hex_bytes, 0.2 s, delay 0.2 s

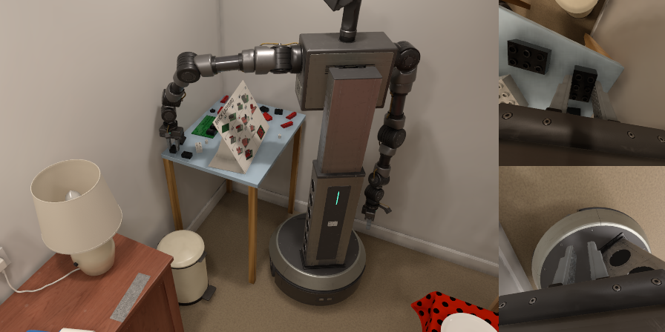R 628 1591 1443, 1 99 -16, -38 -15 -91, 20. L -382 1216 1629, 0 100 0, -97 0 25, 30. Base. Camera 2042, 0 63 77, 100 0 0

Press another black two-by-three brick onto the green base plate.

800800800800800800D276E677B7857FA7FC9B6D09800800800
